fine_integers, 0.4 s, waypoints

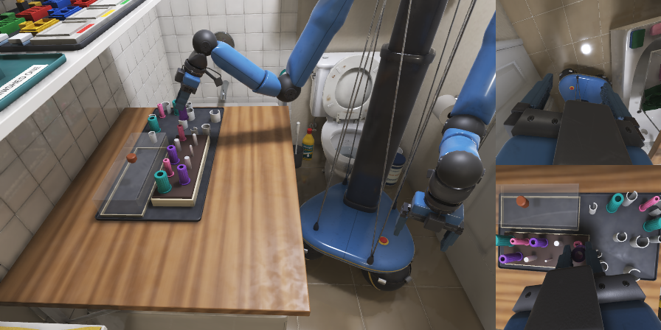R 392 -646 187, 30 -40 -86, -80 -60 0, 27. L 510 150 55, 0 0 -100, 0 -100 0, 94. Camera 1078 -10 683, -66 -37 -66, -46 89 -4
39236,-64641,18739,25260,-12677,6819,2694,51038,14975,5467,-31409,1,7,9400

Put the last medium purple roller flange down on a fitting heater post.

41710,-59296,17021,25963,-11679,6958,2307,51040,14978,5460,-31415,-17,7,9400
